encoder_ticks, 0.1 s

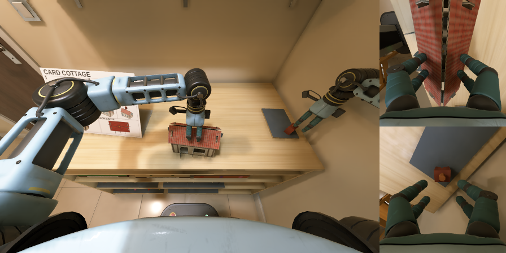R joints 106 74 -116 76 -83 81 -125, 471 -521 99, 0 0 -100, 58 -81 0, 54, tips 19 -35 131, 19 35 131, -19 35 132, -19 -35 131. L joints 89 14 -90 96 -91 89 74, 417 -23 120, 0 0 -100, 99 -12 0, 59, tips 18 39 131, 19 -37 131, -19 -37 131, -19 38 131. Torso joints 662. Base. Head 0 54. Camera 124 -2 553, 59 0 -81, 0 -100 0
3253,2889,729,2910,1102,2967,623,54,19,-35,131,19,35,131,-19,35,132,-19,-35,131,3059,2210,1018,3136,1009,3061,2893,59,18,39,131,19,-37,131,-19,-37,131,-19,38,131,662,0,0,2048,2048,2661

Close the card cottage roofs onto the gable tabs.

3253,2885,729,2905,1103,2968,622,54,19,-36,131,19,35,131,-19,36,132,-19,-35,131,3046,2208,1005,3128,998,3050,2888,55,18,37,131,19,-35,131,-19,-34,131,-19,35,131,661,0,0,2048,2047,2661
